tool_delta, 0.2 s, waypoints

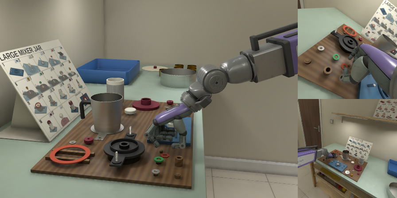R 53 376 746, -3 98 -17, -99 0 16, 15, tips 17 24 104, 17 71 106, 6 36 87, -9 31 78, -19 32 70. Base. Camera 406, 1 30 95, 100 -2 0

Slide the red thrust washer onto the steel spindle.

R497500513500500500501t501499500i500500500m500500500r500500500l501500500 B500500500
